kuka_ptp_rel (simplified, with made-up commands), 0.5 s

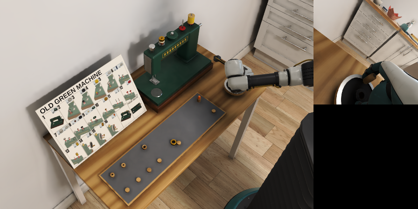R joints -9 35 84 6 -103 131, 219 -560 51, -4 -4 -100, -70 -71 6, 54, tips 15 12 124, 25 81 125, 6 81 125, -10 40 59, -21 40 53. Torso joints 427. Base. Camera 619 471 1222, 0 -61 -80, -100 0 0

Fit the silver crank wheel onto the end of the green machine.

PTP_REL {A1 -2.97, A2 9.21, A3 10.69, A4 17.39, A5 -0.86, A6 6.20}
GRIP(38.9)
SET_ring({ring_x 0.1, ring_y 0.7, ring_z -1.2})
SET_little({little_x -0.4, little_y 1.0, little_z -1.2})
